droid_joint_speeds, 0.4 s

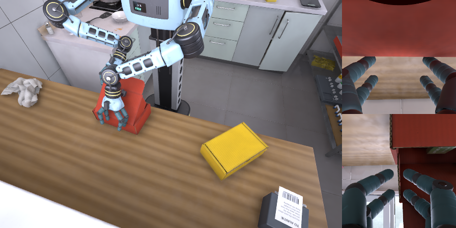R joints 76 29 -128 130 -5 -100 33, 415 -100 127, 88 -3 -47, 3 100 1, 13, tips 19 -15 131, 19 14 131, -19 15 131, -19 -15 131. L joints 82 11 -108 74 65 -61 -18, 574 19 80, 37 -1 -93, 3 100 0, 69, tips 18 43 131, 19 -42 131, -19 -43 131, -19 43 131. Torso joints 736. Base. Camera 910 412 730, -58 -21 -79, -36 93 1

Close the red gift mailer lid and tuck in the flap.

[-0.18, 0.22, 0.12, 0.13, -0.21, -0.02, -0.21, 0.88, 0.000, 0.000, 0.000, 0.000, 0.000, 0.000, 0.000, 0.000, 0.000, 0.000, 0.000, 0.000, 0.00, 0.00, 0.00, -0.01, 0.00, 0.00, 0.00, 0.38, 0.000, 0.000, 0.000, 0.000, 0.000, 0.000, 0.000, 0.000, 0.000, 0.000, 0.000, 0.000, 0.001, 0.000, 0.000, 0.000]
